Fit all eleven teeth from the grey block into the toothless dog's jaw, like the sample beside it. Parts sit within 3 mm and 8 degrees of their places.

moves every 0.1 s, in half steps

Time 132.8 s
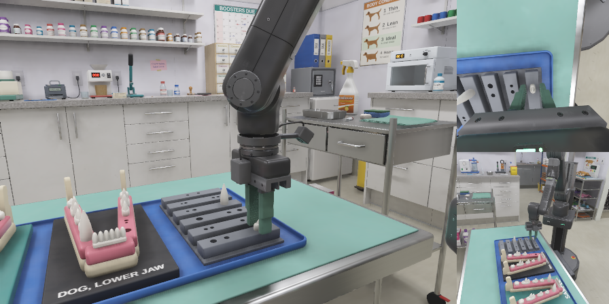C512 R512558370500600500545500411028e538414346

hold
R500498500500500500472
hold
hold
hold
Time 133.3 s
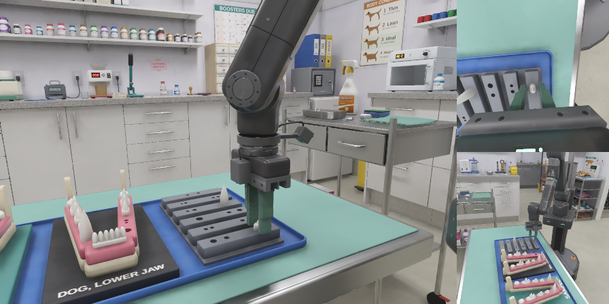C512 R512558370500600500545500411027e538414346

hold
hold
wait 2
R502478500
R502458500
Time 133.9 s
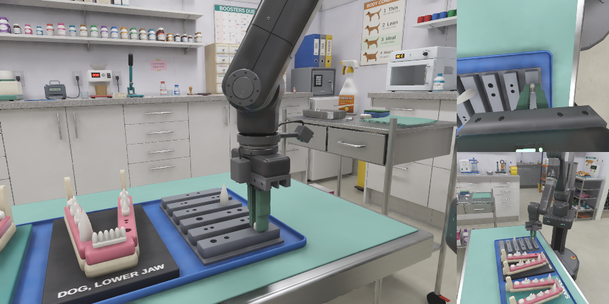C512 R512558370500600500545499411011e539413346

R496450498500506500500
R482454496500518500500
R452460494500544500500
R422468491500570500500
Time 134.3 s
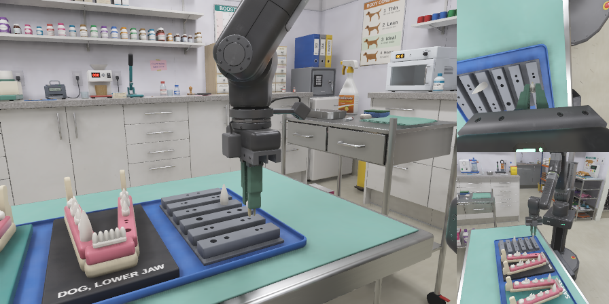C512 R507547370500600500530500405011e545408343

R398476489500590500500
R384484487500604500500
R380490487500610500500
R380494487500610502500
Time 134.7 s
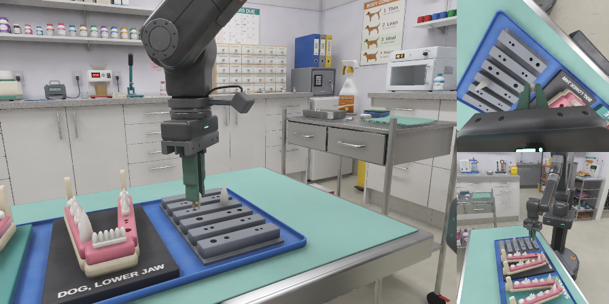C512 R482543367501600500457500410011e536414340

R386500487500604502500
R400504487500592502500
R428508492500566502500
R458510496500540502500
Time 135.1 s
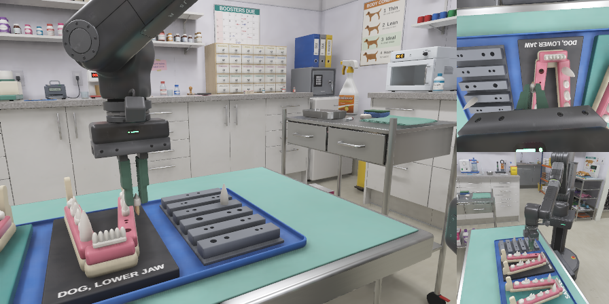C512 R461544365500600500411500455011e526424338

R480508498500522500500
R490504498500512500500
R496500500500506500500
hold
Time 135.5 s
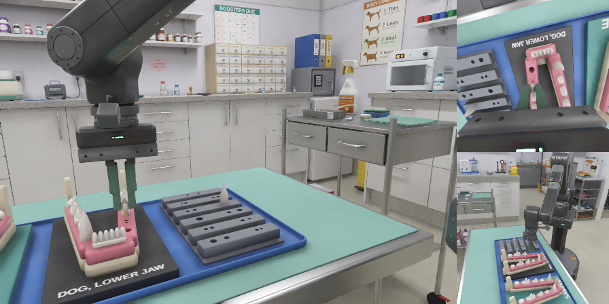C512 R457545364500600500406500466011e523427338

R502498500
hold
hold
R502504500
R502508500
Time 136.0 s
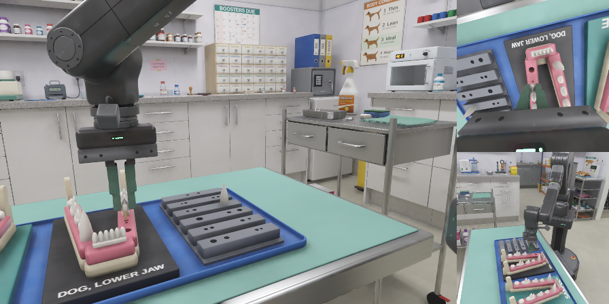C512 R457546364500600500406500466011e523427338

R502510500
R502510500
R502510500
R500510500
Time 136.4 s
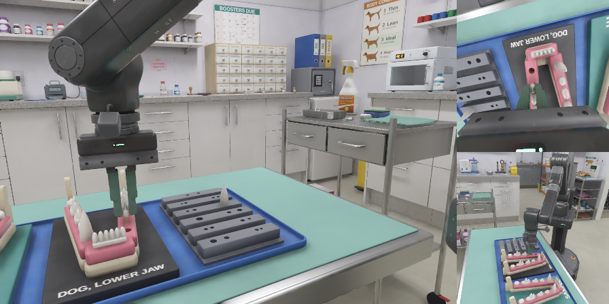C512 R457549365500600500406500466011e522428339

R500510500
R502510500
R502508500
R502504498500500502517
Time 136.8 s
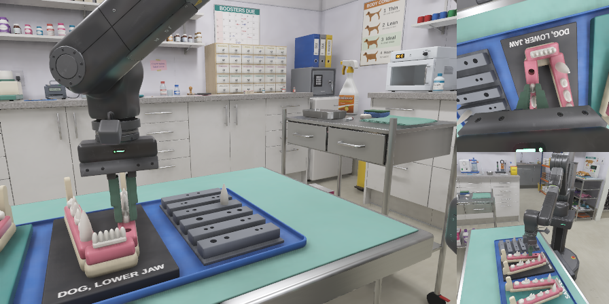C512 R457551365500600500406500466011e521430339

hold
R502500500500500500500
hold
hold
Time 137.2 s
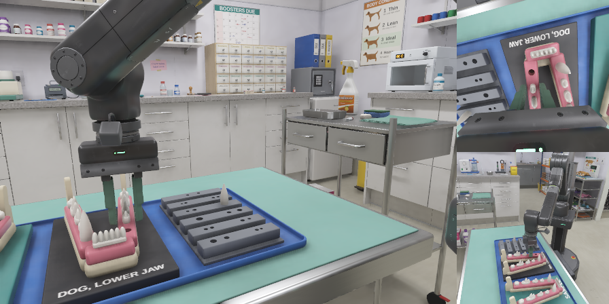C512 R457551365500600500406500466028e521430339

hold
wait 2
R502478500
R504458500500502500500
R512450510500512500500
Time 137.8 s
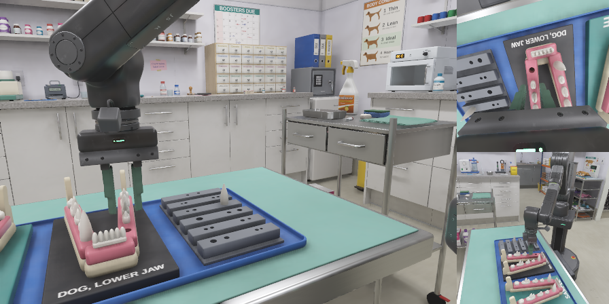C512 R458546365500600500405500467028e523427339

R526454522500526500500
R550460542500550500500
R572466562500572500500
R583476577500586500500
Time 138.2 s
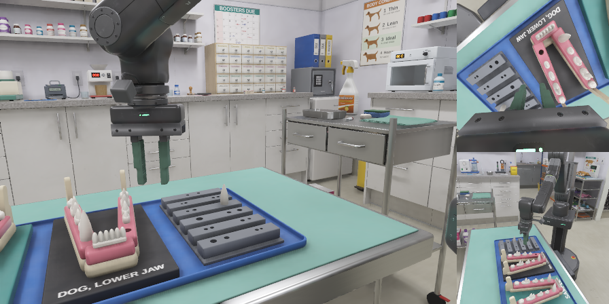C512 R470538376500600500400500510028e531419343

R589488581500594500500
R591502581500596500500
R589512579500594498500
R582522571500584498500
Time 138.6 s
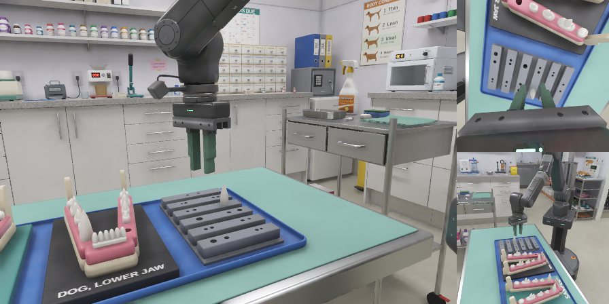C512 R489539393500600499431501572028e540414353

R566532556502568500500
R542532534502542500500
R520526516502520500500
R508516504500508500500
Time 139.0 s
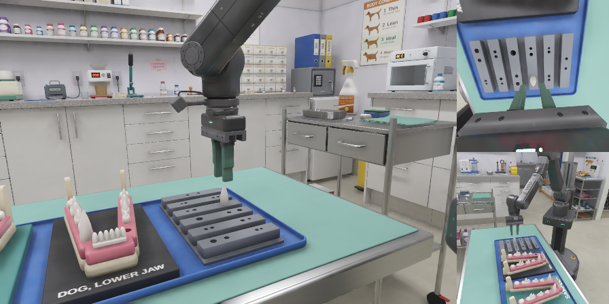C512 R496545400500600500454500589028e541416359

R504510502500504500500
hold
hold
hold
R502516498
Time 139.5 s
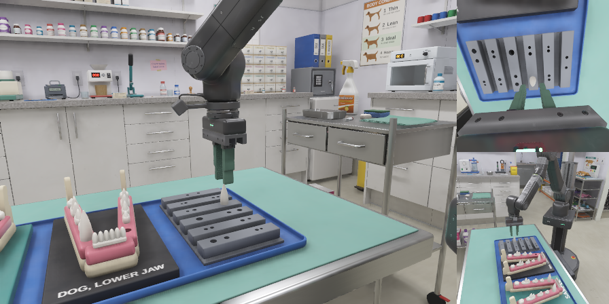C512 R497546401500600500455500589028e540417360

R500534498
R500544498
R500542498
R502534498
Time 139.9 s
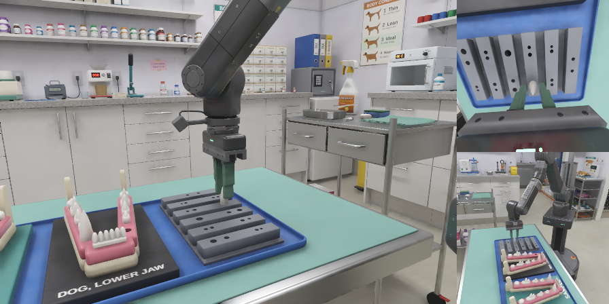C512 R497555400500600500455500589028e536422362

R502522498
R502510498
hold
hold
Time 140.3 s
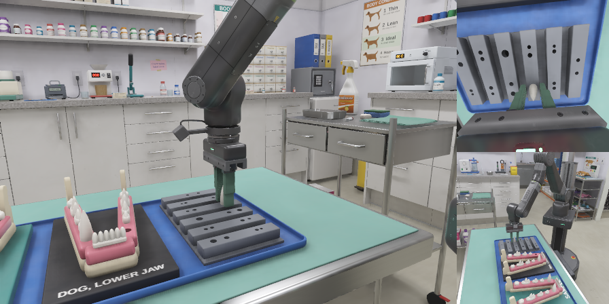C512 R497558400500600500455500589028e534423363

R500498500500500500472
hold
hold
hold
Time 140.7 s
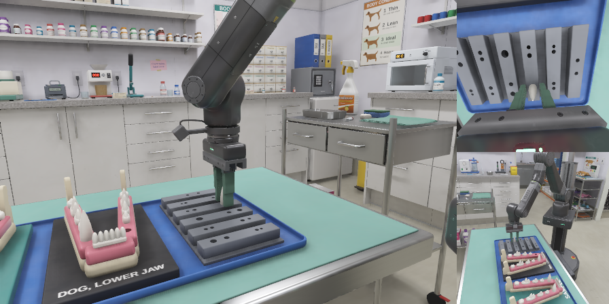C512 R497558400500600500455500589023e534424363

hold
hold
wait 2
R502480498
R502460498
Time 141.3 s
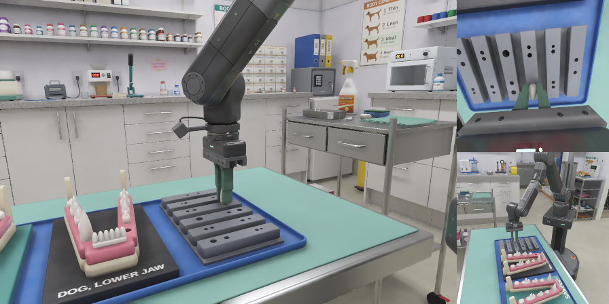C512 R497556400500600500455500589016e535423363

R498450494500496500500
R490454486500488500500
R472460466500468500500
R452466440500444500500
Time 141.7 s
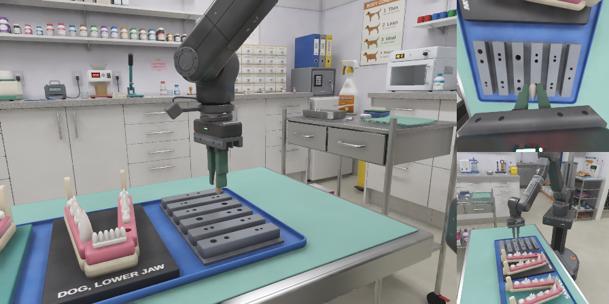C512 R492547395500600500440500580016e538417358

R435474418500424500500
R421480403500410500500
R417488397500402500500
R417494397500402500500
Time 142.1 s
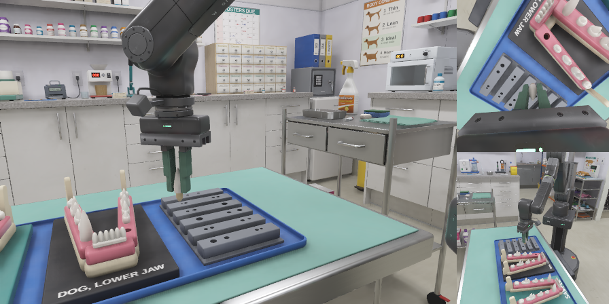C512 R475543374500600500403500523016e533418345

R423500403500410502500
R431506414498420500500
R450508440498442500500
R472510466500466502500
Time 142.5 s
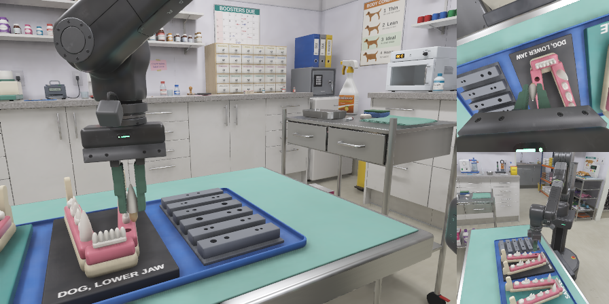C512 R462545358501600500404501472016e526423335

R488506482500482502500
R494502490500492500500
R498500496498496500500
hold
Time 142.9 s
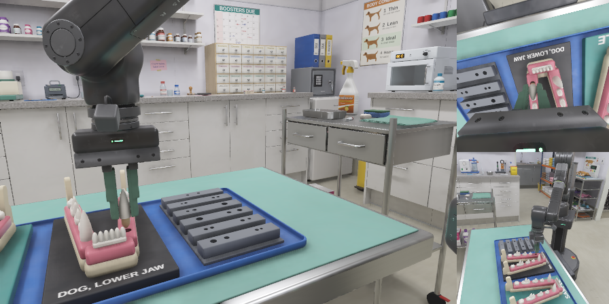C512 R460545356500600500406500465016e525424334

hold
hold
R502502502
R502506502
R502510500
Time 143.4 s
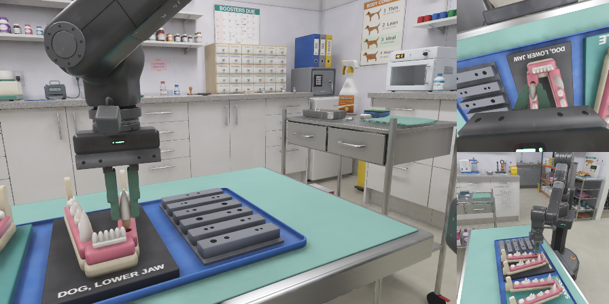C512 R460546357500600500406500466016e525425334

R500510500
R500510500
R502510500
R502510500
